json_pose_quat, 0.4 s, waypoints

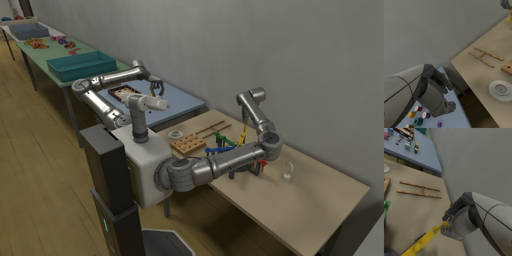R 730 -23 195, 2 -1 -100, 60 80 0, 12, tips 16 35 135, 25 64 135, 7 63 135, -11 43 68. L 472 522 247, 0 0 -100, -100 4 0, 28, tips 15 -28 134, 26 -73 136, 7 -73 135, -11 -43 71. Base. Camera -362 -841 952, 54 66 -52, 77 -64 -1
{"right": {"position": [0.730, -0.023, 0.195], "rotation": [0.010, 0.316, 0.949, -0.004], "gripper": 0.012, "thumb": [0.016, 0.035, 0.135], "index": [0.025, 0.064, 0.135], "middle": [0.007, 0.063, 0.135], "ring": [-0.011, 0.043, 0.068]}, "left": {"position": [0.472, 0.522, 0.247], "rotation": [0.001, 0.691, -0.723, 0.001], "gripper": 0.028, "thumb": [0.015, -0.028, 0.134], "index": [0.026, -0.073, 0.136], "middle": [0.007, -0.073, 0.135], "ring": [-0.011, -0.043, 0.071]}, "base": [0.000, 0.000, 0.000]}

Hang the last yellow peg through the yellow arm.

{"right": {"position": [0.730, -0.023, 0.183], "rotation": [0.010, 0.317, 0.949, -0.005], "gripper": 0.009, "thumb": [0.016, 0.037, 0.135], "index": [0.025, 0.062, 0.135], "middle": [0.006, 0.062, 0.134], "ring": [-0.011, 0.043, 0.069]}, "left": {"rotation": [0.001, 0.691, -0.723, 0.000], "gripper": 0.029, "thumb": [0.015, -0.029, 0.134], "middle": [0.007, -0.072, 0.135]}}
